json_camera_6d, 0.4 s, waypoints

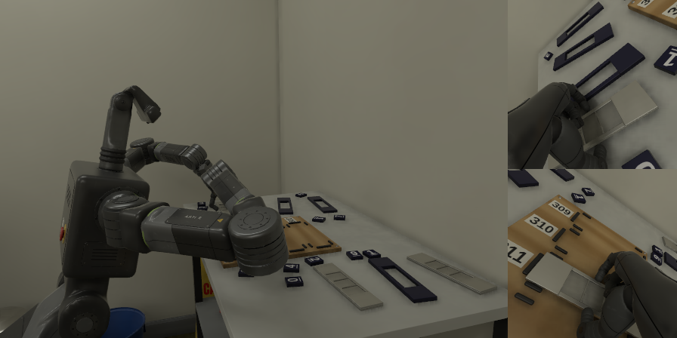R 9 195 1067, -1 95 32, 96 -8 27, 28, tips 16 18 108, 16 76 108, 6 45 63, -11 43 56, -22 42 51. L -98 144 1401, 3 98 19, -97 7 -25, 37, tips 15 -11 113, 15 -82 114, 6 -43 74, -10 -40 66, -22 -39 60. Base. Camera 404, -3 -98 -19
{"right": {"position": [0.009, 0.195, 1.067], "rotation": [-0.279, -0.307, 0.910, 0.960, -0.076, 0.269], "gripper": 0.028, "thumb": [0.016, 0.018, 0.108], "index": [0.016, 0.076, 0.108], "middle": [0.006, 0.045, 0.063], "ring": [-0.011, 0.043, 0.056], "little": [-0.022, 0.042, 0.051]}, "left": {"position": [-0.098, 0.144, 1.401], "rotation": [0.258, 0.174, -0.950, -0.966, 0.073, -0.249], "gripper": 0.037, "thumb": [0.015, -0.011, 0.113], "index": [0.015, -0.082, 0.114], "middle": [0.006, -0.043, 0.074], "ring": [-0.010, -0.040, 0.066], "little": [-0.022, -0.039, 0.060]}, "base": [0.000, 0.000, 0.000]}

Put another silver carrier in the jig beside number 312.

{"right": {"position": [0.009, 0.193, 1.067], "rotation": [-0.279, -0.306, 0.910, 0.960, -0.077, 0.269], "gripper": 0.030, "thumb": [0.016, 0.017, 0.108], "index": [0.017, 0.077, 0.108], "middle": [0.006, 0.045, 0.063], "ring": [-0.011, 0.043, 0.056], "little": [-0.022, 0.042, 0.052]}, "left": {"position": [-0.098, 0.149, 1.403], "rotation": [0.258, 0.175, -0.950, -0.966, 0.074, -0.248], "gripper": 0.027, "thumb": [0.016, -0.018, 0.106], "index": [0.017, -0.075, 0.108], "middle": [0.006, -0.044, 0.074], "ring": [-0.010, -0.040, 0.066], "little": [-0.021, -0.039, 0.060]}, "base": [0.000, 0.000, 0.000]}
